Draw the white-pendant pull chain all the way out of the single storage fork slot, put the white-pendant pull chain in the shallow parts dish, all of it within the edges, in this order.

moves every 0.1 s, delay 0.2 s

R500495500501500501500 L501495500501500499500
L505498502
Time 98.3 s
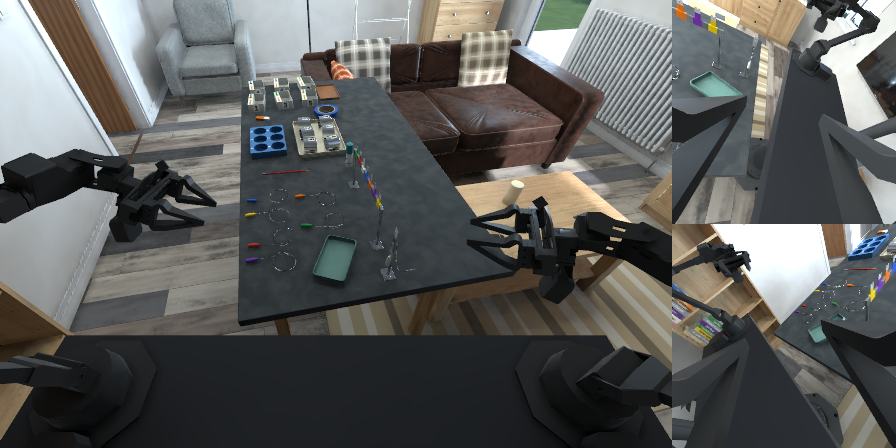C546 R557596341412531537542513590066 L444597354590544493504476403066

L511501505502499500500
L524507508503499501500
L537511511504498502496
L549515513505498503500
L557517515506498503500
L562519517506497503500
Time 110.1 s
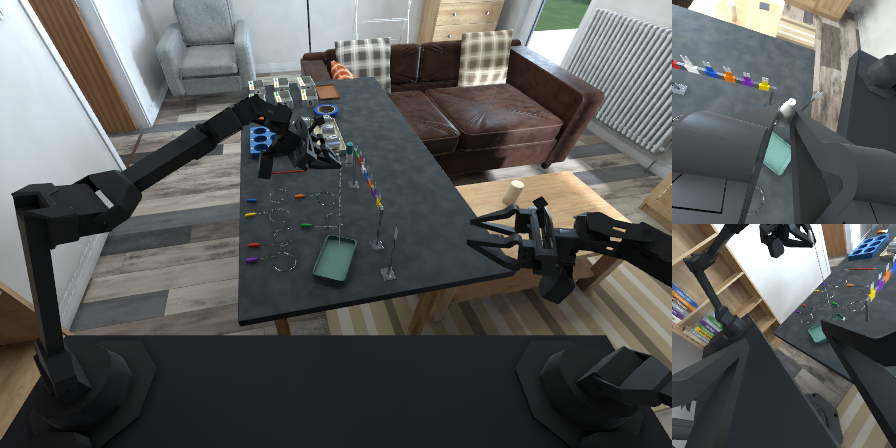C546 R557596341412531537542513590066 L503598395574566513518499402011

hold
L496478496
L497484496
L497492497
L498505497503500497500
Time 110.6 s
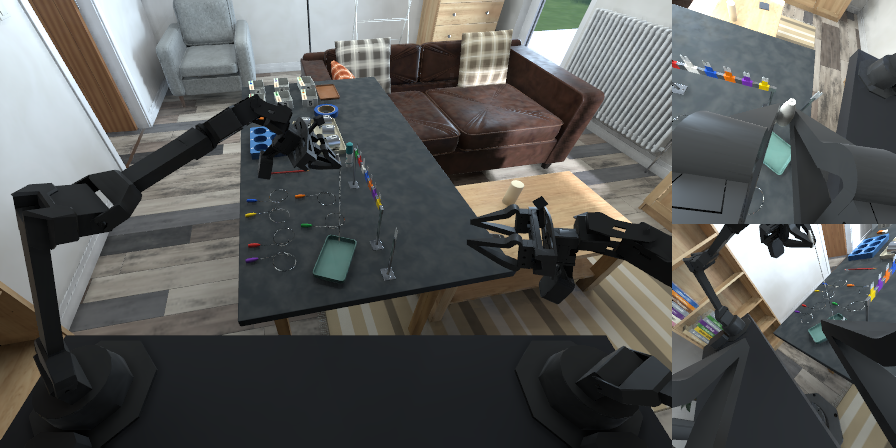C546 R557596341412531537542513590066 L503599395574566513518499402011

L498518495503500499500
L499533494502500502500
L500544493501500505500
L500546492500500508500
L499550493500500510500
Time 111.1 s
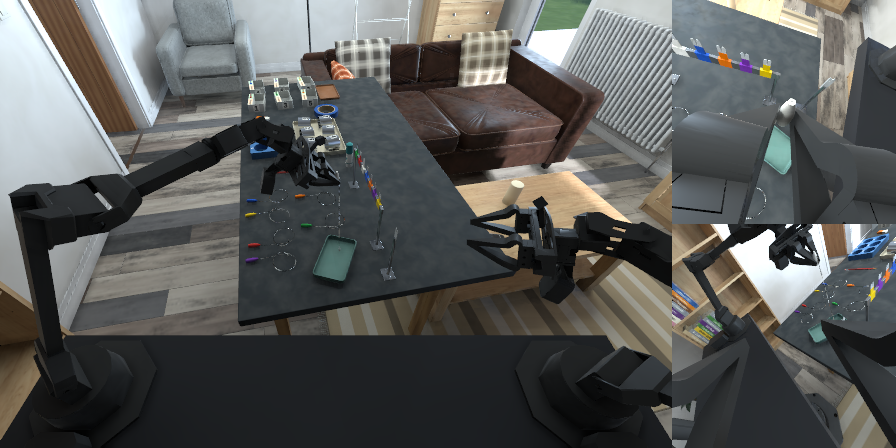C546 R557596341412531537542513590066 L502613394571569512518500402011

L497552493499500512500
L496550492499500512500
L496549492499500512500
L496550492499500511500
L495551492499500511500
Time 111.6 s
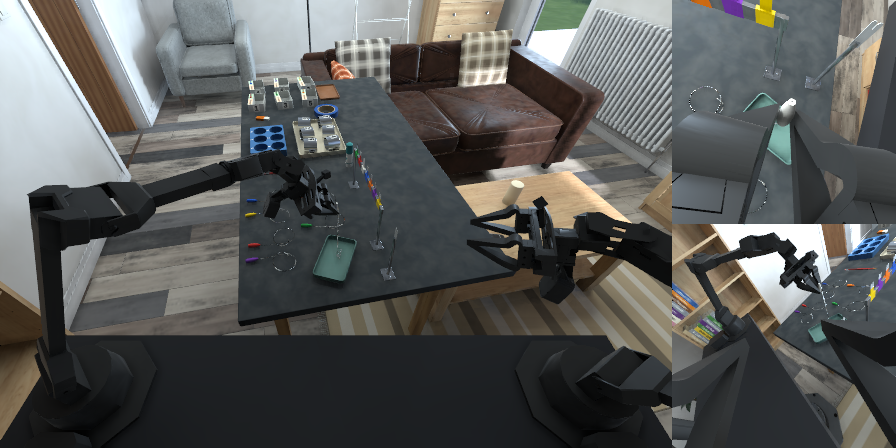C546 R557596341412531537542513590066 L501635391559580511518500402011

L494550491499500510500
L495548489499500509500
L498545487499500507500
L500542486
L502537487
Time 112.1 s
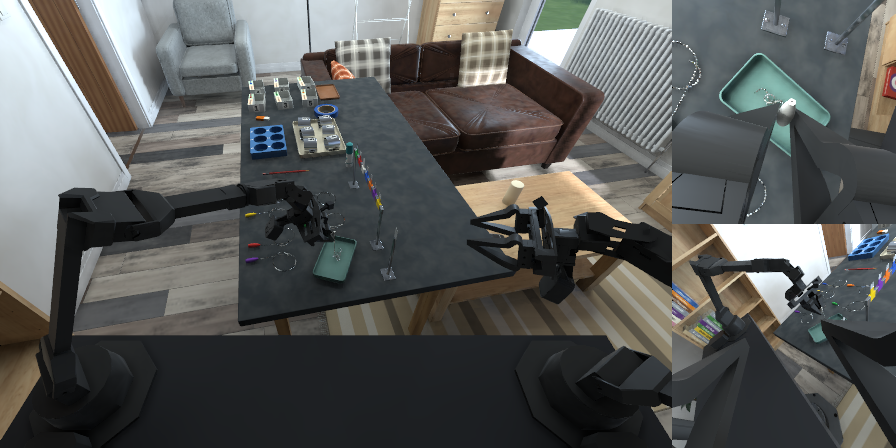C546 R557596341412531537542513590066 L498656387547588508518500402011

L502529491501500500500
L502520496
hold
L502502500
hold
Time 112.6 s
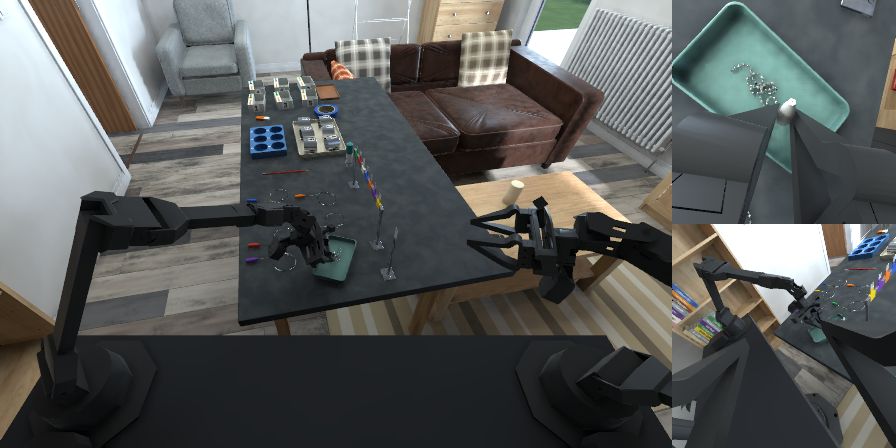C546 R557596341412531537542513590066 L498669383544589508518500402011

hold
hold
L503499500
L503501500501500499517
L503501500
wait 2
